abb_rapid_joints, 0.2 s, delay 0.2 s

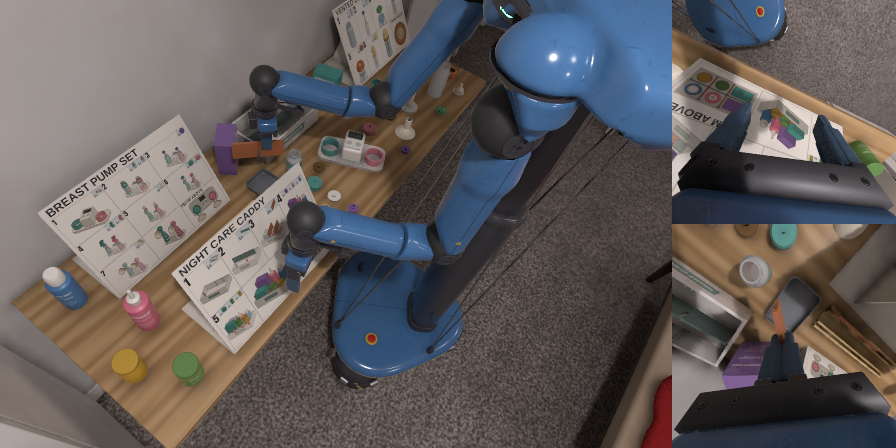R joints -11 17 89 0 -106 -7, 533 -126 185, 1 0 -100, -32 95 0, 5. L joints 9 -8 119 0 -112 -23, 375 261 183, 0 0 -100, 25 97 0, 84. Torso joints 845. Base. Camera 340 743 1131, -3 -55 -83, -99 -10 10
T_ROB_R: MoveAbsJ [-11.0,17.5,89.0,0.1,-105.8,-7.3], vmax, fine, tool0;
T_ROB_R: g_MoveTo 4.7;
T_ROB_L: MoveAbsJ [8.7,-7.6,119.0,0.1,-111.5,-23.4], vmax, fine, tool0;
T_ROB_L: g_MoveTo 84.0;
Set_torso [845.0];
Set_base [0.0,0.0,0.0];

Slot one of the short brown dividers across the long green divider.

T_ROB_R: MoveAbsJ [-2.4,17.8,94.1,0.2,-111.0,0.4], vmax, fine, tool0;
T_ROB_R: g_MoveTo 0.0;
